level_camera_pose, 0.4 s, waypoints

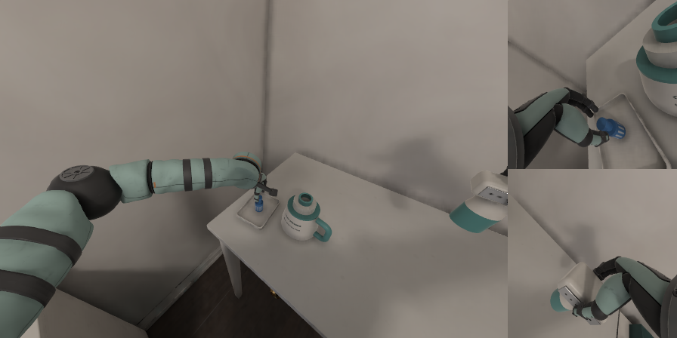R 467 222 216, 0 100 0, 65 0 76, 51, tips 13 8 104, 18 71 105, 3 71 105. L 19 434 407, 0 100 0, -31 0 -95, 36, tips 12 -15 105, 20 -63 105, 6 -63 105. Base. Head 0 26. Camera 522, 0 62 78, 100 0 0
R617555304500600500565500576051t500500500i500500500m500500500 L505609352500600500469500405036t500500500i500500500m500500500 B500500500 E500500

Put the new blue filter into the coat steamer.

R617555304500600500565500576036t504546483i500470493m500483497 L505612352500600500469500405035
